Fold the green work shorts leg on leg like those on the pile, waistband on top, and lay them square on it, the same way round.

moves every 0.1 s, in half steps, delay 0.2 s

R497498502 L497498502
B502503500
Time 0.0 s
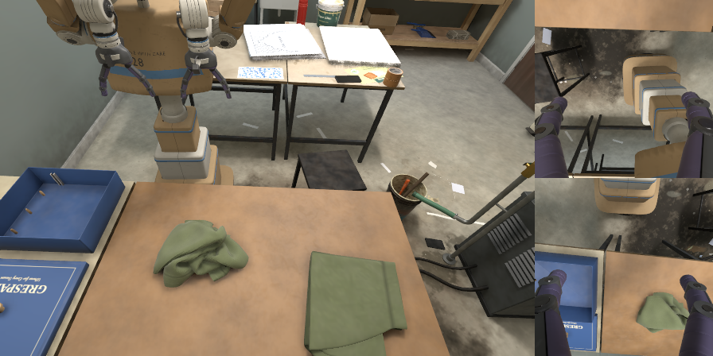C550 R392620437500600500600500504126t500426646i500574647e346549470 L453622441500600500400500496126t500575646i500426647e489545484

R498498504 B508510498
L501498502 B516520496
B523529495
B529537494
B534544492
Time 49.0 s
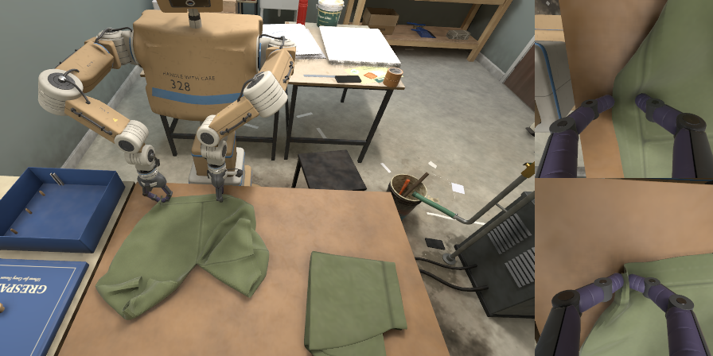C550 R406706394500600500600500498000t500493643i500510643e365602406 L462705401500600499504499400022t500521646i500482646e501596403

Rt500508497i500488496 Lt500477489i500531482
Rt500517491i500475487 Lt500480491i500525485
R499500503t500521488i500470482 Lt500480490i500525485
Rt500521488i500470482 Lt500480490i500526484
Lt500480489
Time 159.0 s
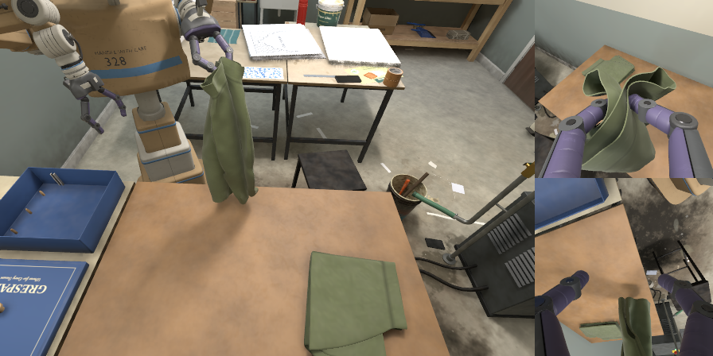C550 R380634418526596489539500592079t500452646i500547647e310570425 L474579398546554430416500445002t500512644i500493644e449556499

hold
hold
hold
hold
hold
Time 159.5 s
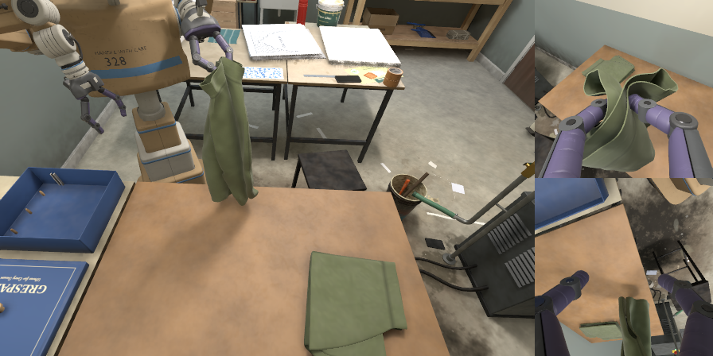C550 R380634418526596489539500592079t500452646i500547647e310570425 L474579398546554430416500445002t500512644i500493644e449556499

hold
hold
hold
hold
hold
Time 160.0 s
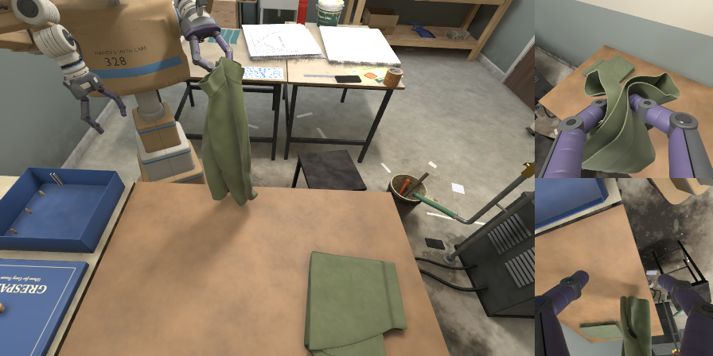C550 R380634418526596489539500592079t500452646i500547647e310570425 L474579398546554430416500445002t500512644i500493644e449556499

hold
hold
hold
hold
hold
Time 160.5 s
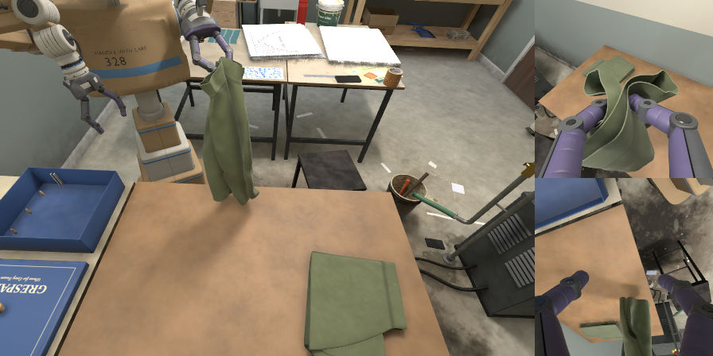C550 R380634418526596489539500592079t500452646i500547647e310570425 L474579398546554430416500445002t500512644i500493644e449556499

hold
hold
hold
hold
hold
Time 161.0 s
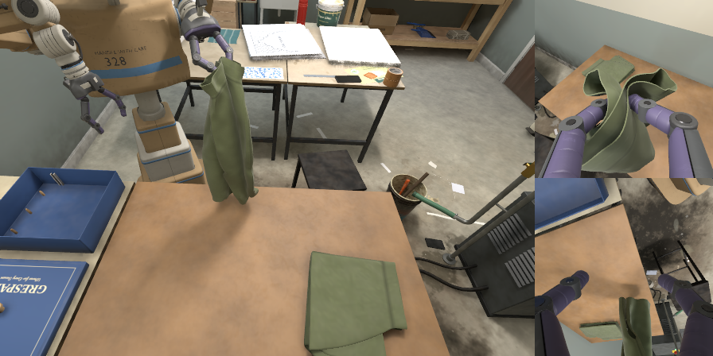C550 R380634418526596489539500592079t500452646i500547647e310570425 L474579398546554430416500445002t500512644i500493644e449556499

hold
hold
hold
hold
hold
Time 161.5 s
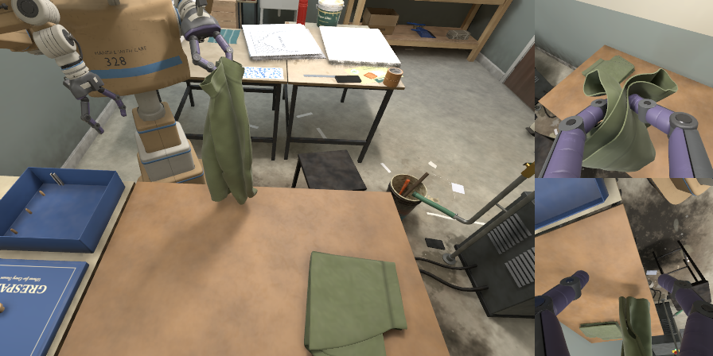C550 R380634418526596489539500592079t500452646i500547647e310570425 L474579398546554430416500445002t500512644i500493644e449556499

hold
hold
hold
hold
hold
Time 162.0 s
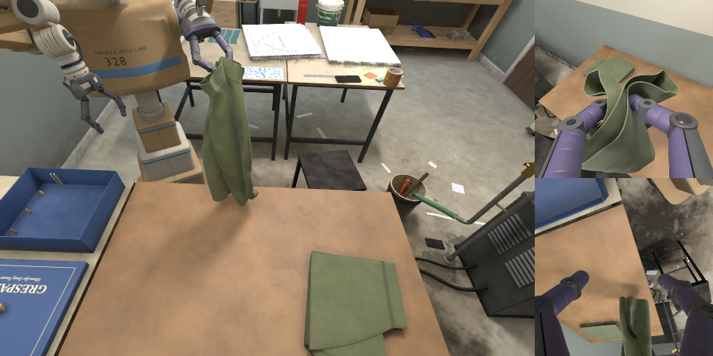C550 R380634418526596489539500592079t500452646i500547647e310570425 L474579398546554430416500445002t500512644i500493644e449556499

hold
hold
hold
R496508505497500495500t500501500 L523498507500506500500
R495516508495500489500t500502500i500498500e473514491 L546500506500510500500
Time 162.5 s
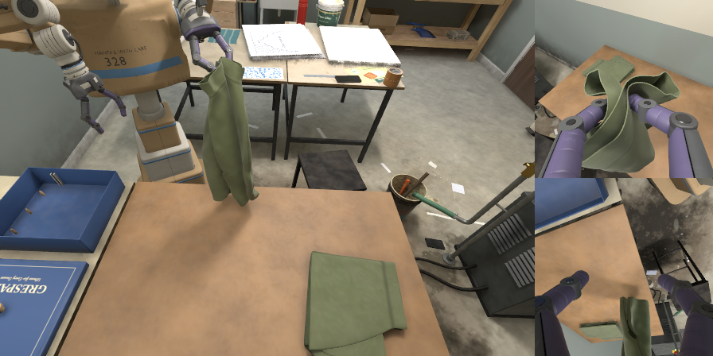C550 R380634418526596489539500592079t500452646i500547647e310570425 L474579398546554430416500445002t500512644i500493644e449556499

R495522508493500485500t500501500i500499500e464514492 L561504506500514500500
R494522509493500485500e464516492 L563506505500516500500
R492524510493500485500t500504500i500494500e464518492 L570508505498516501500
R492526510495500484500t500501500i500499500e464522492 L577510506498516501500
R492526510494500483500t500504500i500493500 L581514505497518499500
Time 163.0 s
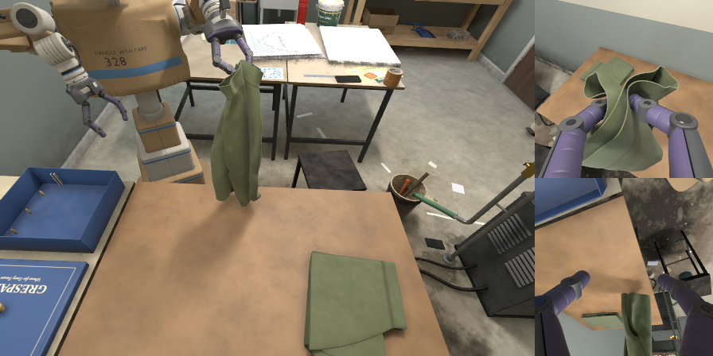C550 R379639419535592484539501592076t500453646i500546647e303573424 L487581399538555426411501454002t500512644i500493644e459558502

R492526510494500483500t500501500i500501500 L579518505496520498500
R492526510492500484500t500499500i500501500 L563524505497518499500
R492528510492500484500t500499500i500502500 L544528505497518499500
R490528511493500481500 L517536504500518496500
R490528511493500481500t500501500i500499500 L491544501500520493500
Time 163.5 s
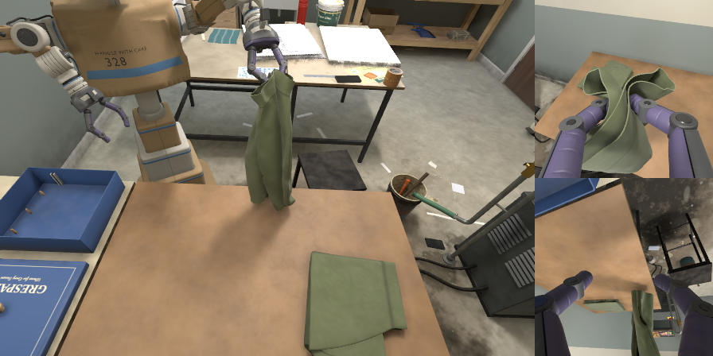C550 R378648421550584478539501592071t500455646i500543647e293582421 L507588399525553419404500470002t500512644i500494644e473566507

R489530509493500481500t500504500i500493500 L475554497501518490500e527520513
R491530508491500482500t500501500i500499500 L468558499501514487500e522516512
R492530510491500482500t500505500i500493500 L460566500502512485500e520518509
R492528510493500481500t500501500i500501500 L454566503502510485500
R492530510493500481500 L447572503504508483500
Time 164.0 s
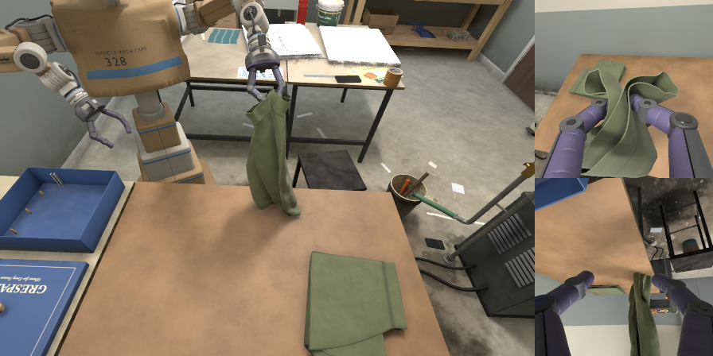C550 R377656423563573473539501592065t500458646i500540647e284594420 L501602398519552417402510484002t500512644i500494644e481570512

R490530511491500482500i500502500 L440570503503506482500
R492528510491500482500 L431574503502506480500
R493528511493500481500t500501500i500498500 L427574504502506480500
R493526511493500481500i500499500 L427574504502504480500
R492528510493500481500 L424574503502504480500
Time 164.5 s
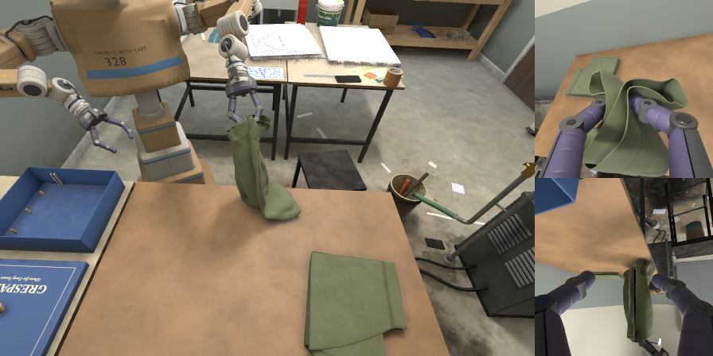C550 R375663425572562468540500592064t500459646i500540647e274609423 L488620398522551417404525490002t500512644i500494644e482574511

R495526508493498481500t500501500 L424572503502504480500
R494524506491500482500i500499500 L426568502502504480500
R494522506491500482500t500504499i500493499 L427564504503504482500
R494524506491500482500t500501500i500499500 L424566503503504482500
R495524508492500484500t500501500 L422566504502502480500
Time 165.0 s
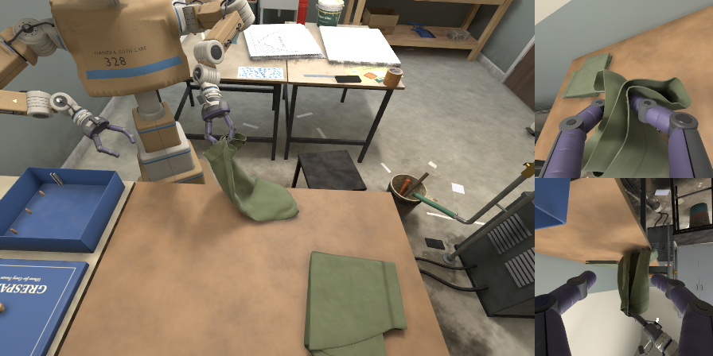C550 R374671427580549465540500592062t500460646i500539647e262627434 L468640397528548417410542493001t500512644i500494644e476580501

R497520507493502485500i500502500 L424562503500502481500
R499510506 L419562504501502483500
R499500503497500495500 L421560503503502482500
L422556504501502483500
L428550506500500486500
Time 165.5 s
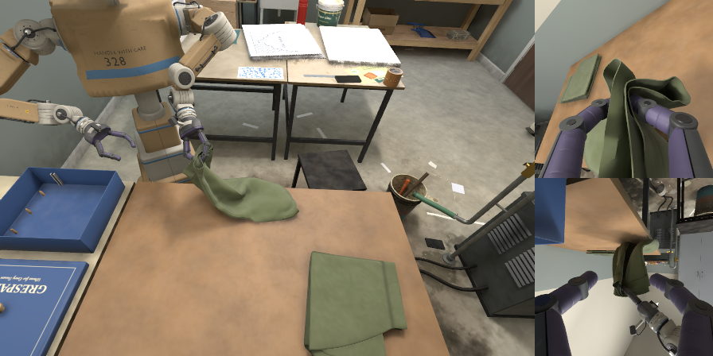C550 R373675427585538463540500592059t500462646i500538646e259636442 L447657397534544417418557497001t500512644i500494644e461590487

L432544505501500487500
L439534505501502487500
L445526507500504488500
L452520507499502491500
L458516505500502493500
